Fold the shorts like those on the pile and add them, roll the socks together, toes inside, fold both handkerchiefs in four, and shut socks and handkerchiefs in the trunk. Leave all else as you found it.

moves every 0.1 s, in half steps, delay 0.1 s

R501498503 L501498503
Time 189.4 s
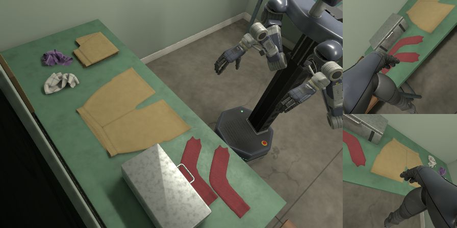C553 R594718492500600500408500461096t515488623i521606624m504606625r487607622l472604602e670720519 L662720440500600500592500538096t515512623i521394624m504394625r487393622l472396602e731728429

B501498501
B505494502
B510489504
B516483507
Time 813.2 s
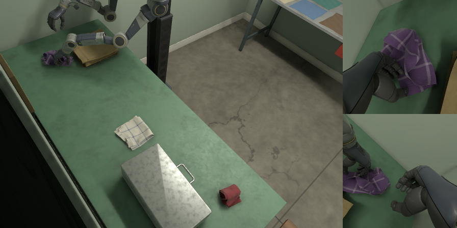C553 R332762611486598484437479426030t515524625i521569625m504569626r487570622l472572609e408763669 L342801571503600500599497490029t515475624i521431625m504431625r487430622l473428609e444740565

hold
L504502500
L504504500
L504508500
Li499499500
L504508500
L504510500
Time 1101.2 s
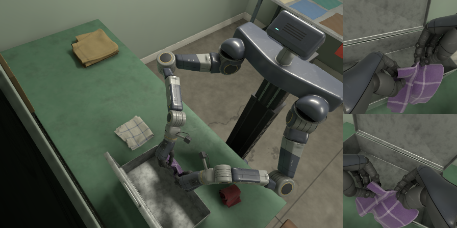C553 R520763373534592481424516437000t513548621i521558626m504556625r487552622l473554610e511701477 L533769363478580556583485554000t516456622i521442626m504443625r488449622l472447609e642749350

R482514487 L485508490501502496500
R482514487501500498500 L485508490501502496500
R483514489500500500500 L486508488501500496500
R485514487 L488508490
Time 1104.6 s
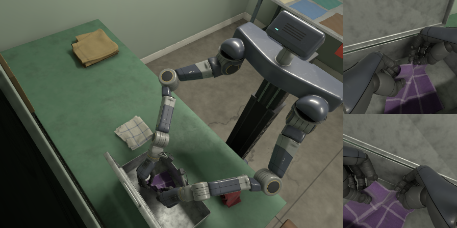C553 R498786356520592466423494437000t513548621i521557626m504556625r487552622l473554610e516717465 L514785350480582554583486553000t516456622i521441626m504443624r488449622l472447609e625742349

R495518496496500505500 L494514498i499519492
R494518498 L494516498497500503500e490494499
R494518498497502503500 L496518499497502503500
R495518496496502505500 L497520497497502503500
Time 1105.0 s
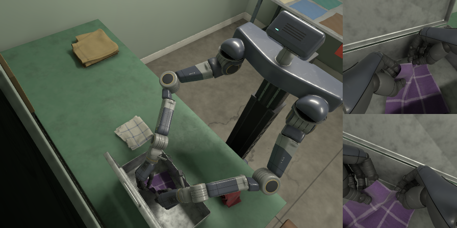C553 R496790355518592465423491437000t513548621i521557626m504556625r487552622l473554610e517720464 L512789349479583552584488553000t517456622i523442626m504443624r488449622l472447609e623742349

R498520496 L498520499497502503500
R496520499497500503500 L498520499
R497520500496500505500 L498520499497502503500
R497520500 L500520500
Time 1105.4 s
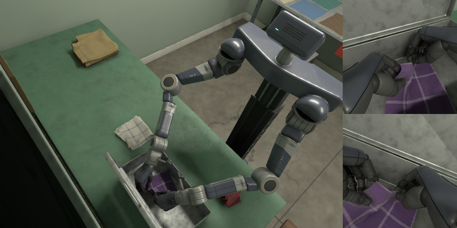C553 R495794354516591463423488437000t513548621i521557626m504556625r487552622l473554610e519723462 L511794348479583551585490552000t517456622i523442626m504444624r488449622l472447609e622742350

R500510500499500502500 L502512501
R502502501 L502502501
hold
hold
hold
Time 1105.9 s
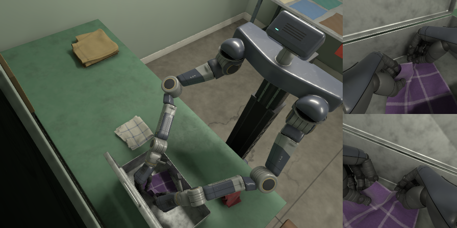C553 R494797353515591462423486437000t513548621i521557626m504556625r487552622l473554610e520726462 L511797348478584550585492551000t517456622i523442626m504444624r488449622l472447609e621743351

hold
Rt504514494i499487495m501495498r500501500l500501500
Rt503499500i500495498m500499499r500505500l499505500
Rt502489502i500501499m500502500r500507500l499507500
Rt502487503i500501500m500502500l500505500
Rt502488503l500503500
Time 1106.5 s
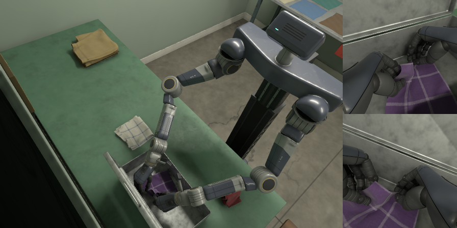C553 R494797353515591462423486437001t514541623i521557625m504557625r487557622l472559610e520726462 L511797348478584550586491551000t517456622i523442626m504443625r488449622l472447609e621743351

Ri500503500m500503500r500503500l500503500
Rt500497500i500502500
hold
hold
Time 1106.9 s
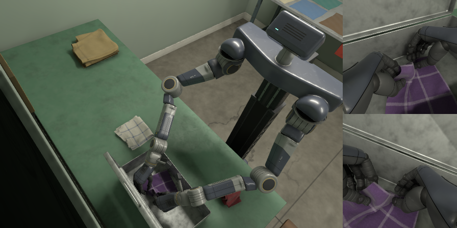C553 R494797354515591462423486438012t515533625i521560625m504559625r487561622l472563610e520726462 L511797348478584550586492551000t517456622i523442626m504443625r488449622l472447609e621743351

Rm500502501
Rm500503501
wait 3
R502482504500498500500i500501500m500503501r500501500l500501500
R502466507t500499500m500504501
R501460508e484470510
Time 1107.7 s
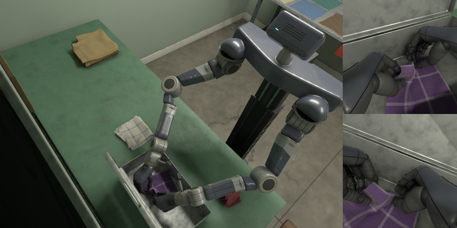C553 R494796354515591461423486437013t515533624i521561625m504561625r487561622l472563610e520725463 L511797348478584550586491551000t517456622i523442626m504443625r488449622l472447609e621743351

R501462511503500500500i500501500m500504500r500501500l501501500e484468510
R501462514
R502462517t500499500i500501500r500502500l500501500
R502464517501498498500i500501500m500499500
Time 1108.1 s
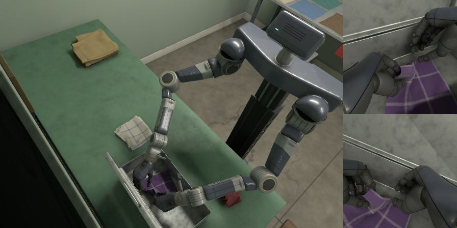C553 R494788356515591462423486437017t515532624i521562625m504565626r487562622l473564610e517720466 L511797348478584550586491551000t517456622i523442626m504443625r488449622l472447609e621743351

R502464517503500497500t500498500i500502500l500502500
R502466520i500501500
R501464521503500500500i500501500r500501500
R501466521t500499500e490472515
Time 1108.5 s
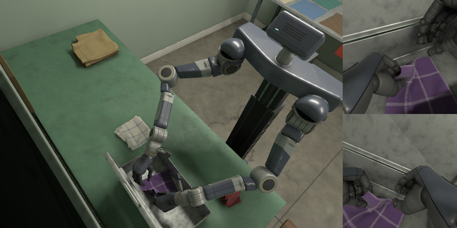C553 R493780360516592464423488437019t515530624i521564625m504564626r487564622l473566610e514715471 L511797348478584550586492551000t517456622i523442626m504443625r488449622l472447609e621743351

R501468521t500499500i500501500m500501500r500502500l500501500
R501472524503500500500
R501472524t500499500i500502500m500502500l500502500
R498472524503500500500t500499500
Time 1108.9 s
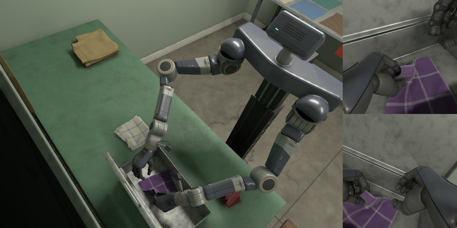C553 R493774364516592465423489437021t515529624i521564625m504565626r487566622l473567610e513710476 L511797348478584550586492551000t517456622i523442626m504443625r488449622l472447609e621743351

R500472526503500500500t500498500r500501500
R498474527504500501500
R500474526i500501500m500501500r500502500l500501500e496476517
R500474528503500500500t500499500e496474520
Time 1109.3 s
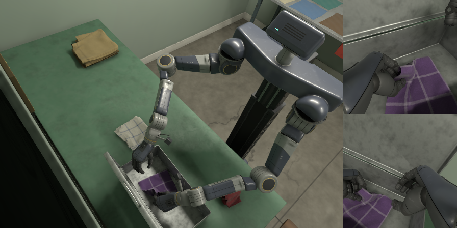C553 R492768370516593467423491437024t515527624i521566625m504566626r487567622l473569610e512706481 L511797348478584550586491551000t517456622i523442626m504443625r488449622l472447609e621743351

R498476530503500500500t500499500i500502500m500502500l500502500e498476522
R497476532504500501500
R499476533t500498500r500501499
R497478534502500501500
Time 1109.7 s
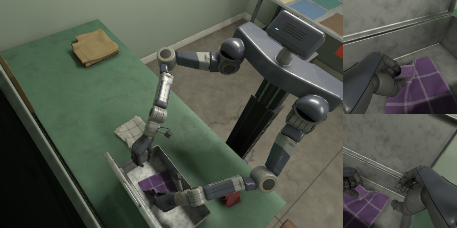C553 R491763376515594470423492436026t515526624i521568625m504568626r487568622l473570610e511701486 L511796348478584550586492551000t517456622i523442626m504443625r488449622l472447609e621742351

R497480534502500501500i500501500m500501500r500502500l500501500
R499480536503500500500
R497482534504500501500
R498488522
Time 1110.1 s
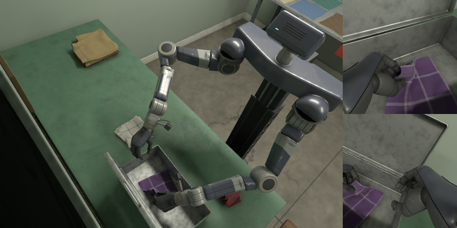C553 R490758384515595471423493436029t515525624i521569626m504569626r487570622l473571610e512698493 L511797348478584550586491551000t517456622i523442626m504443625r488449622l472447609e621742352

R502496507
hold
hold
hold
hold
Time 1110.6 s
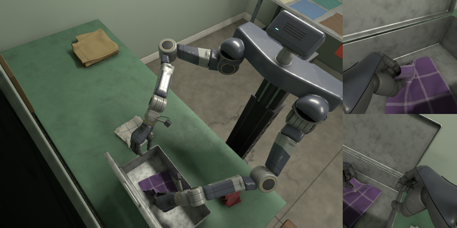C553 R490757387514595472423493436029t515525624i521569626m504569626r487570622l473571610e512697496 L511797348478584550586491551000t517456622i523442626m504443625r488449622l472447609e621742352

L504498498497500497500
L505500494497498495500
L504498493498498493500
L506498492498498493500
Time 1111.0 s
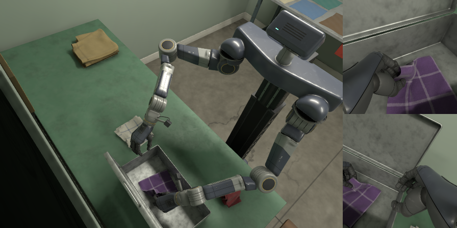C553 R490757387514595472423493436029t515525624i521569626m504569626r487570622l473571610e512697496 L511797347480585549585490552000t517456622i523442626m504443625r488449622l472447609e621742351

L506500492498498493500
L505500494498500493500
L505498497498500496500
hold
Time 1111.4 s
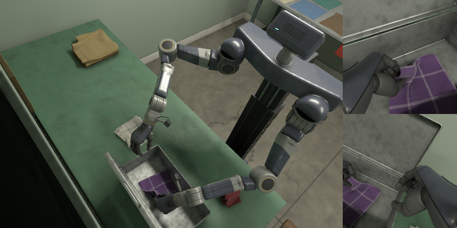C553 R490757387514595472423493436029t515525624i521569626m504569626r487570622l473571610e512697495 L512797345484586548584486553000t517456622i523442626m504443625r488449622l472447609e619740350

hold
L502498501
hold
Lt501478490i497518493
Lt500485494i497514495m500505498r500498500l500499500
Lt499499500i497505498m500500499r500494500l499494500
Lt498509502i498499499m500497500r500493500l501493500
Lt498511502i499498499m500496500r500493500l500493500
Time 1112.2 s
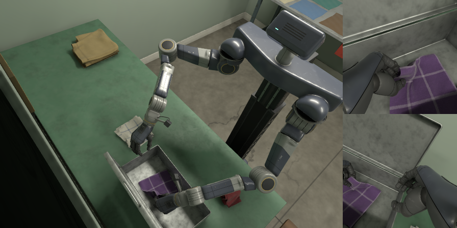C553 R490757387514595472423493436029t515525624i521569626m504569626r487570622l473571610e512697495 L512797345484587547584486553000t517456622i522442626m504443625r488447622l472445609e619740350

Lt499511502m500497501l501495500
Lt500505501
Lt500501500l500499500
Lt500502500i500497500m500498500r500496500l500497500
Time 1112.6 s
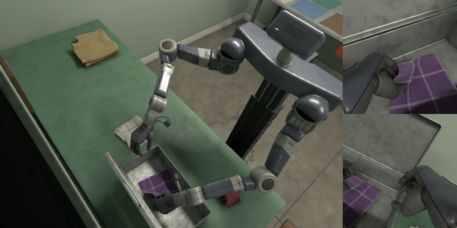C553 R490757387514595472423493436029t515525624i521569626m504569626r487570622l473571610e512697495 L512797345484587547584486553013t515468625i521440625m504439625r488440622l473437609e619740350

hold
Lm500498500
hold
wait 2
L499498494496498499500
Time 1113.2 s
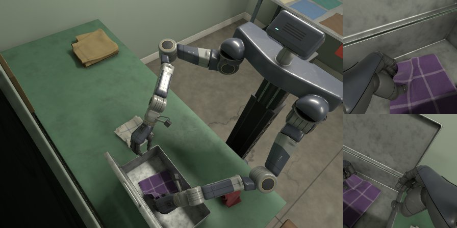C553 R490757387514595472423493436029t515525624i521569626m504569626r487570622l473571610e512697495 L512797345484587547584486553018t515470625i521437625m504437625r488436622l473434609e619740350

L496498486493496499500
L493498481490496502500
L493498481489496504500
L494496482488496505500
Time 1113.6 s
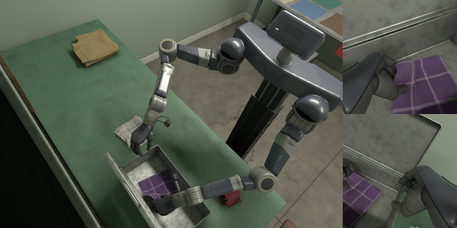C553 R490757387514595472423493436029t515525624i521569626m504569626r487570622l473571610e512697495 L510797342483589543583489555018t515470625i521437625m504437625r488436622l473434609e618739350

L496494483488496505500
L500490487491496505500
L503486490491496505500i500499500m500499500l500499500
L505482494492496504500
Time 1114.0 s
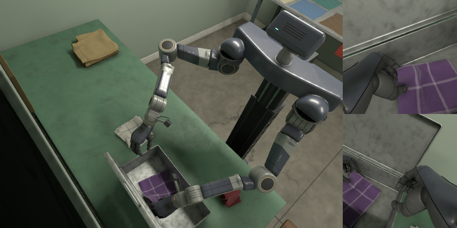C553 R490757387514595472423493436029t515525624i521569626m504569626r487570622l473571610e512697496 L509796338479591535581497558018t515470625i521437625m504437625r488436622l473434609e619739350

L505478497492496504500t500501500r500499500
L507474495493496505500
L505474497495498503500e509496489
L505476497496498502500
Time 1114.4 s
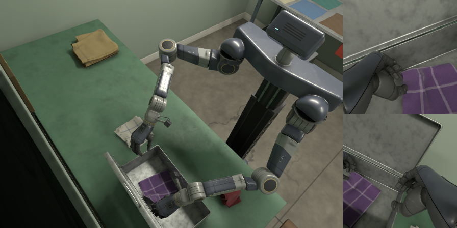C553 R490757387514595472423493436029t515525624i521569626m504569626r487570622l473571610e512697496 L509792337475592529579503561019t515470625i521436625m504436625r488435622l473433609e622740349

L507476498497498500500t500501500i500499500m500499500l500499500
L507478501
L508478499498500499500r500499500
L508478499
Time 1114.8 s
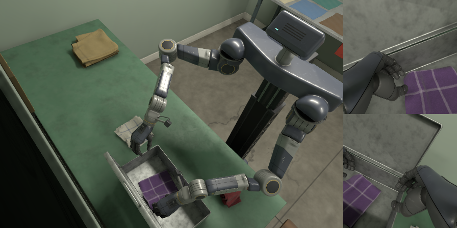C553 R490757387514595472423493436029t515525624i521569626m504569626r487570622l473571610e512697496 L510787336474593526579505561021t515471625i521435625m504435625r488435622l473433609e623739347

L507478501
L509480502499498502500
L510478503t500501500i500499500m500499500l499499500
L513480503498498499500
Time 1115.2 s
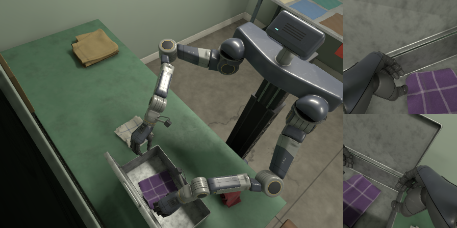C553 R490757387514595472423493436029t515525624i521569626m504569626r487570622l473571610e512697496 L511782336474593525578505562021t515471625i521435625m504435625r488434622l473433609e625739346

L510478503r500499500
L512478505
L513478506499500502500l500499500
L513480506497500500500
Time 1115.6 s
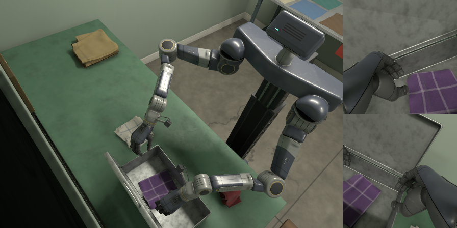C553 R490757387514595472423493436029t515525624i521569626m504569626r487570622l473571610e512697496 L513778337474593524578505563023t515472625i521434625m504434626r488433622l472432609e626739345

L514480509t500501500i500499500m500499500
L514478509500498500500e506494492
L514480509500498500500
L509488505
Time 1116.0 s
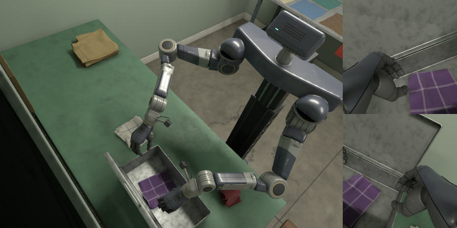C553 R490757387514595472423493436029t515525624i521569626m504569626r487570622l473571610e512697496 L516774338474594523577506563024t514473625i521433625m504433626r488433622l472431609e629739344

hold
hold
R501498530499496502500t500499500i500501500m500501499l500501500e507492529 L507474511497502500500t501502500i500498500m500498500r500498500l500498500
R501498561499494502500t500498500i500502500m500502499r500501500l500502500e515488557 L511448522494506501500t501503500i500497500m500497500r500496500l500497500
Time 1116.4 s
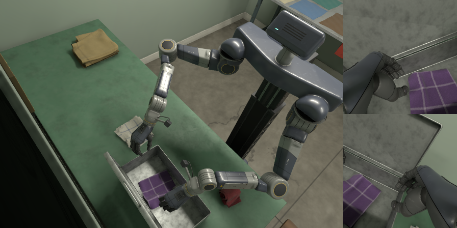C553 R490757387514595472423493436029t515525624i521569626m504569626r487570622l473571610e512697495 L517772339474594523577506563025t514473625i521433625m504433626r488433622l472431609e629739344

R503498575499492502500m500502500e522492568 L514442530494506501500r500497500
R505498572499492502500t500498500i500502500m500502500r500502500l500502500e524494565 L513448534496506499500t500503500i500497500m500497500r500497500l500497500
R505498566499492502500e525492557 L511458537496508499500
R504500561499492502500t501498500m500501500r500502500l500502500e526494553 L511470540497508500500t500503500i500497500m500497500r500497500l500497500
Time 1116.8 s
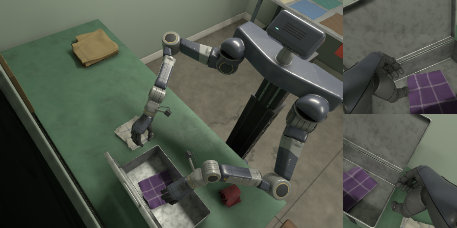C553 R490757401515595472427491432033t514523624i521571626m504571625r487571622l472573610e517694509 L519761344474595520580509560031t515476625i521430625m504430626r488429622l472428609e630736342

R505502559500490503500i500501500m500501500 L511478543497506500500r500498500
R510506557500490503500t500498500i500502500m500502500 L511486546497506500500t500503500i500498500m500498500r500498500l500498500
R510514557500490503500r500501500 L511490553498506499500
R511522556500490503500t500498500r500502500l500502500 L510492560497506497500t500502500i500498500m500498500r500498500l500498500
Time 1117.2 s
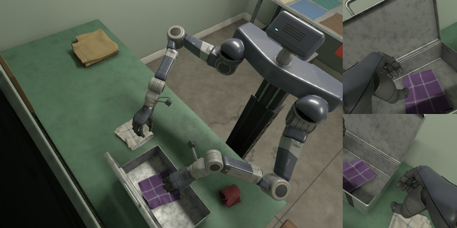C553 R491758414515595472432490428036t515521624i521573626m504573625r487573622l472575610e524694521 L521756354475595519583510555037t515479625i521427625m504427626r488427622l472425609e629737342

R511528553500490503500m500501500 L507492566497506497500
R512534551500490503500i500501500m500501500 L508494572498506499500t500502500i500498500m500498500r500498500l500498500e480496509
R513540550500490503500t500499500 L507496576498506499500
R514538546500490503500 L507498573
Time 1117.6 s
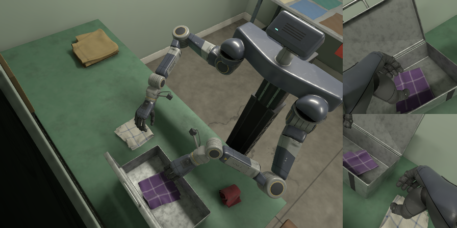C553 R493764426515595473438488423039t515520624i521574626m504574625r487575622l472577610e532700530 L523755368478596518585510552041t515481625i521425625m504425626r488424622l473423609e625737344

R511524527 L506498546498502499500
L503498515
hold
hold
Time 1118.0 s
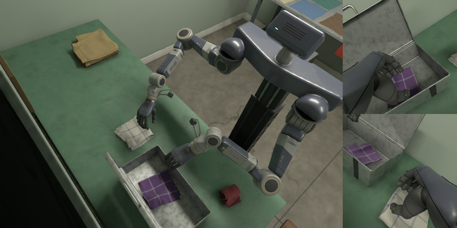C553 R495770433515595474441487420040t515519624i521574626m504574625r487575622l472577610e537706534 L523755378479596517586510550043t515482625i521424625m504424626r488424622l473422609e621737346

hold
hold
B500496500
B500486500
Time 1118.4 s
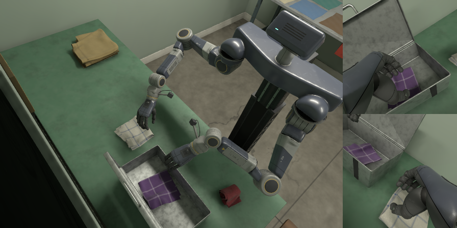C553 R494770432515595474441487420040t515519624i521574626m504574625r487575622l472577610e537706534 L523755378479596517586510550043t515482625i521424625m504424626r488424622l473422609e621737346

B500472500
B500460499
B500452499
R495502509 B499450499
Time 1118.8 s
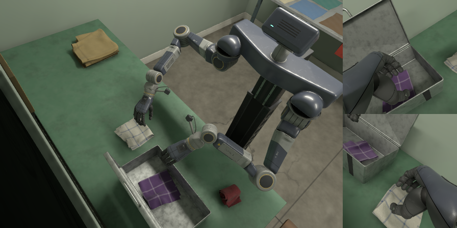C553 R488769440514596475441488420040t515519624i521574626m504574625r487575622l472577610e530706542 L517755385479596518586510550043t515482625i521424625m504424626r488424622l473422609e614737354

B499453499
B500462499
B500474500
B500488500
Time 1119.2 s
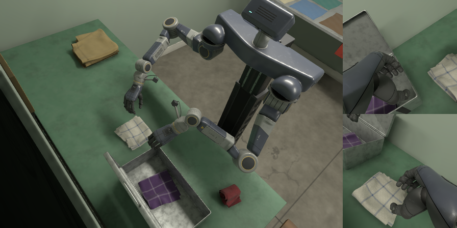C553 R474770458515595474441487420040t515519624i521574626m504574625r487575622l472577610e518706559 L503755404479596517586510549043t515482625i521424625m504424626r488424622l473422609e601737370

hold
hold
hold
hold
